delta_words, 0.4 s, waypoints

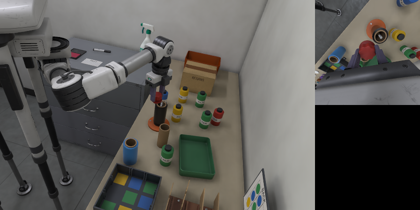R 55 539 755, 1 100 -1, 69 0 72, 41. Base. Camera 742, 7 61 79, 99 -11 0

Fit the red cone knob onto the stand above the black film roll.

R right 15 away 22 ccw 47 tipleft 1 close 10 B500500500
